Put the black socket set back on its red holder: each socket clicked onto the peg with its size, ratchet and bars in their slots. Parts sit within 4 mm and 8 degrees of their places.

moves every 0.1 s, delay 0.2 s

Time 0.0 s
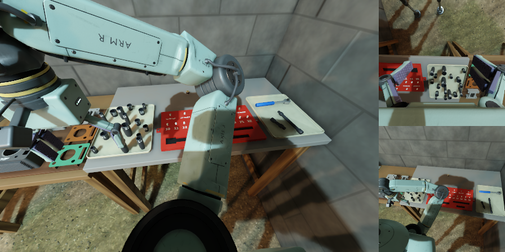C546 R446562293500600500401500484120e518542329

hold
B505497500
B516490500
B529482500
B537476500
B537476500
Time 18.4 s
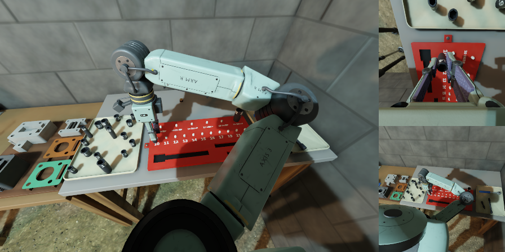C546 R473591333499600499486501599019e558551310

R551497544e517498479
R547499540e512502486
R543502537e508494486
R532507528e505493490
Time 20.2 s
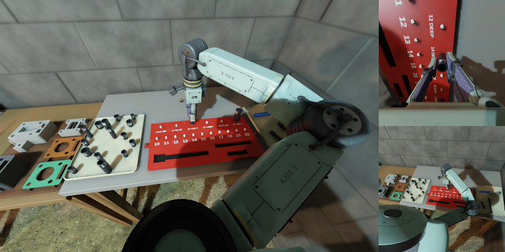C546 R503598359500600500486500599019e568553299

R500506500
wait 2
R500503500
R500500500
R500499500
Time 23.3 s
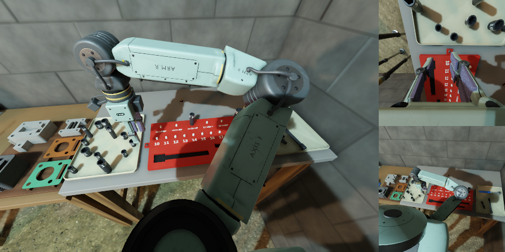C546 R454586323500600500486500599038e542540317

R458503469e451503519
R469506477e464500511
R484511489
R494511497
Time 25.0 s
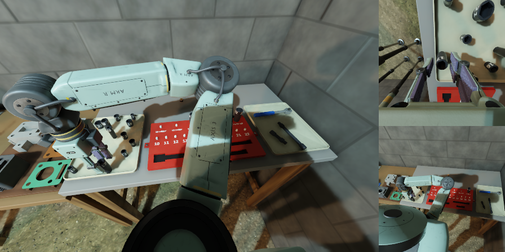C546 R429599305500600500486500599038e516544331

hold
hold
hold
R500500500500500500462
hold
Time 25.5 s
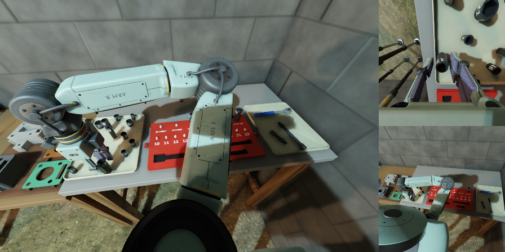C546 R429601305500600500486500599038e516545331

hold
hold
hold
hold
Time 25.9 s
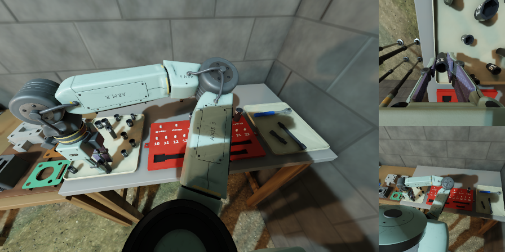C546 R429601305500600500486500599023e516545331

hold
hold
R500496500
R501489500
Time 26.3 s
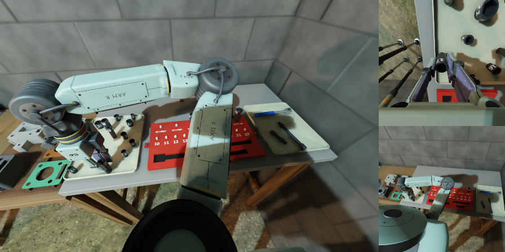C546 R429601305500600500486500599023e516545331

R508480505
R520474513
R534476521
R546484528
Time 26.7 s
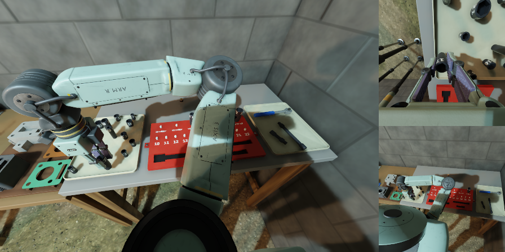C546 R433594307500600500486500599023e521543329

R553490532
R555491534
R555491534e549503470
R554492533e543498467
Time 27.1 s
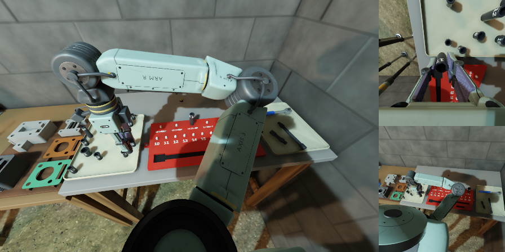C546 R452588318499600500486500599023e537547324

R555491534e541493462
R555491535e534498466
R554491533e527494467
R555492534e523494469
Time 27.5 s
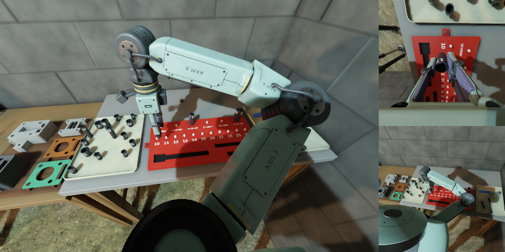C546 R475585333499600499487500599023e557548310

R555491534e518495474
R554491534e513492476
R554494534e510495481
R553499533e508504489
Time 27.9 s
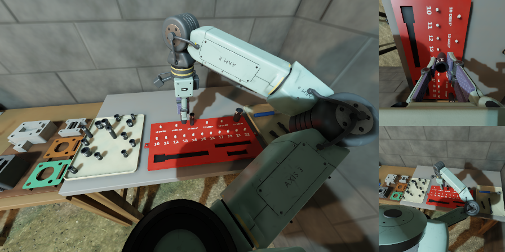C546 R498581347499600499486501599023e567547298

R544512528
R528531519e508510494
R514537510e506503492
R505529503e504502494
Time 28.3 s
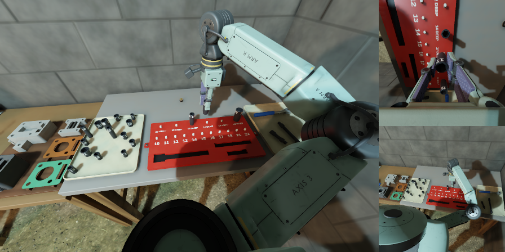C546 R518583360499600499487501599023e571548292

R500517500
R499507500
hold
hold
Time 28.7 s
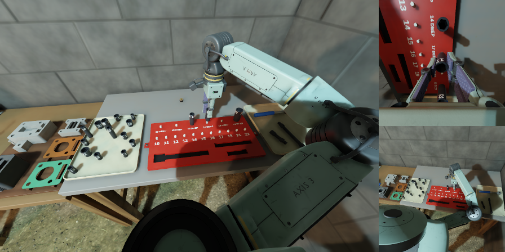C546 R521594361500600500486500599023e573550290

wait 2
R499503500
R499506501
R500508501
R500509500
R500509500
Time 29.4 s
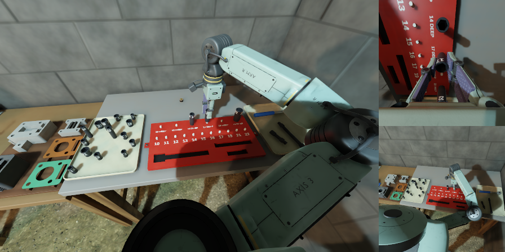C546 R520595362500600500486500599023e573551290

R500510500
R500509500
hold
hold
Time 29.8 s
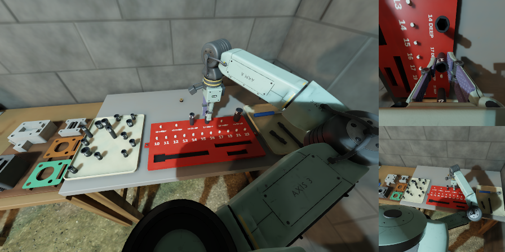C546 R520598362500600500487500599023e574552290

R500502500
R500499500
R500498500
hold
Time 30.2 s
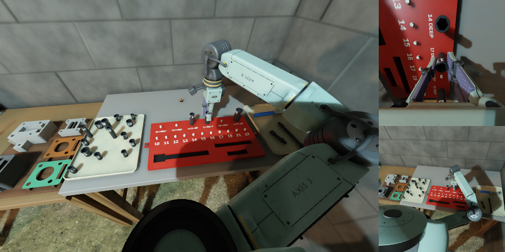C546 R520598361500600500487500599023e574552290

hold
R500498500500500500518
hold
R500499500
hold
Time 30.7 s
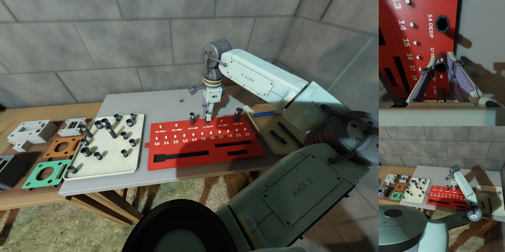C546 R520598361500600500487500599026e574552290

hold
hold
R500496500
R500490500
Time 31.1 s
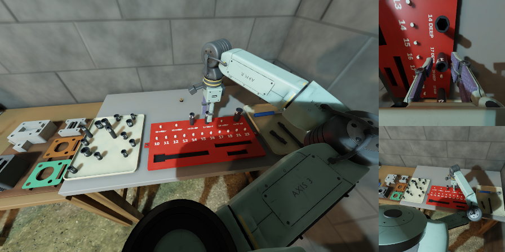C546 R520598361500600500487500599041e574552290

R494481500
R484472499
R468473497
R451484496
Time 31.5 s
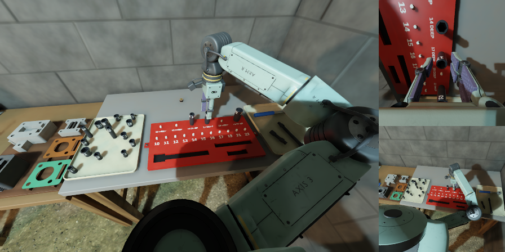C546 R517590361500600500487500599041e571548291

R441496496
R439500495
R439501495
R439500495
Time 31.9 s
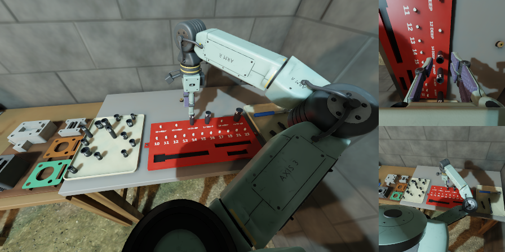C546 R494586359500600500486500599041e561542302

R438500495e465499533
R438500495e462506535
R440501496
R438501496
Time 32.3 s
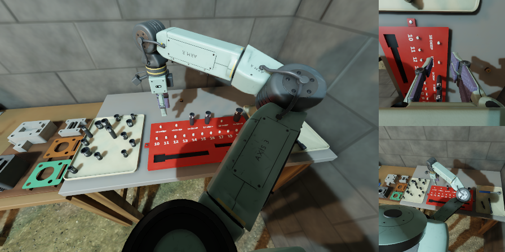C546 R468587357500600500487501599041e546542316

R438500495
R440500495
R441501496
R439501496
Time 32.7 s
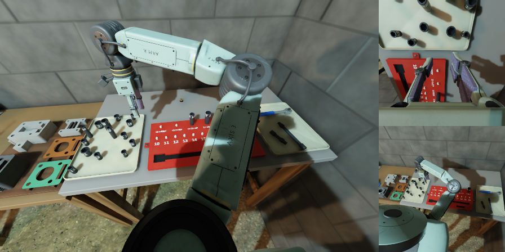C546 R442587355501600499487501599041e525540326

R442501496
R447501496
R461505497
R480511499
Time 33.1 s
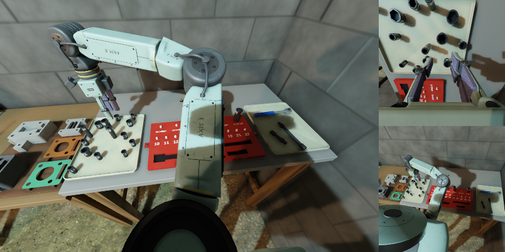C546 R417587353501600499487501599041e503539330

R494511501
hold
R500501500
hold
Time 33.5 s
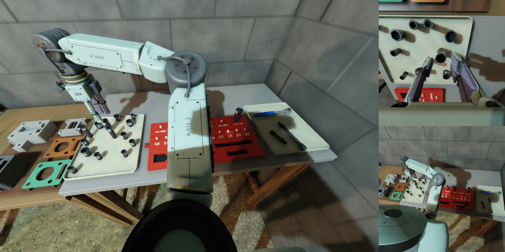C546 R411591353500600500487501599041e498541331

hold
hold
R501505499
R501511498
R500518498
